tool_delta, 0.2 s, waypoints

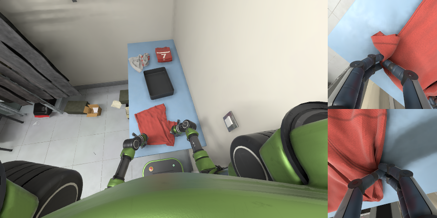R 98 983 282, 0 100 0, 99 0 -12, 0, tips 0 -2 142, 12 0 145, -12 -3 145. L -152 961 204, 0 100 0, 60 0 80, 0, tips 0 8 145, 12 -5 147, -12 -5 147. Base. Head -8 62. Camera 1818, 0 88 47, 100 0 0

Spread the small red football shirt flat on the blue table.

R500502498500500501501t500523485i500481488m500480487 L500501497t500470481i500524486m500523487 B500500500
